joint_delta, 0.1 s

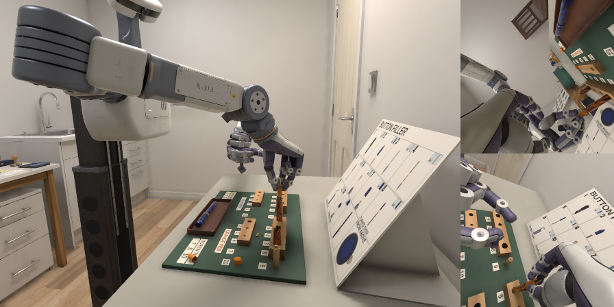R joints 91 59 -105 108 82 -40 7, 544 -201 925, 0 0 -100, 71 70 0, 4, tips 15 36 124, 24 54 125, 6 55 125, -10 40 65, -21 39 58. L joints 79 29 -115 111 96 26 -115, 477 -120 980, 77 -64 0, 64 77 0, 30, tips 15 -24 124, 24 -69 126, 6 -69 125, -10 -40 66, -22 -39 60. Torso joints 695. Base. Camera 570 -825 1121, -22 96 -18, 97 22 -3

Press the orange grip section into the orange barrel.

R500500500500500500500496t501509497i499495498m500495498r500500497l501501497 L500500500500500500500501t500500500i500500500r500501500l500500500 B500500500
